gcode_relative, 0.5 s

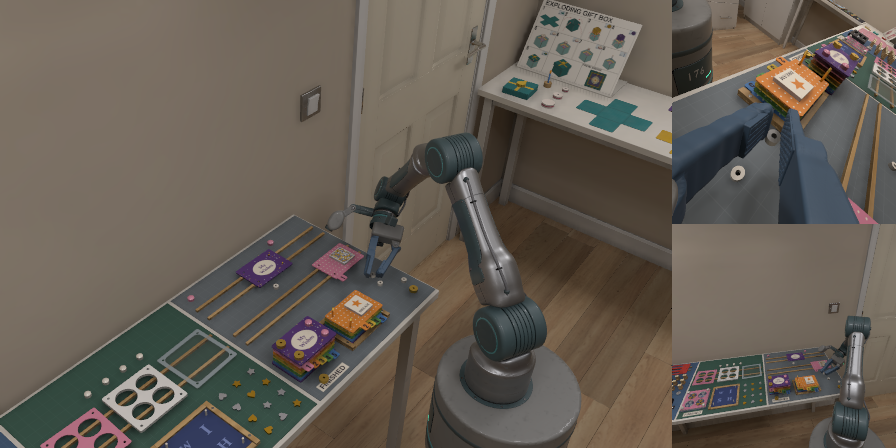R 404 -202 871, -5 89 -45, 99 12 12, 13. Base. Camera 90 1227 2148, 22 -76 -61, -95 -31 4

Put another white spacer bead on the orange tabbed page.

G91 G1 X38.9 Y101.4 Z24.6 A0.0 B-0.2 C-5.9 S9.6
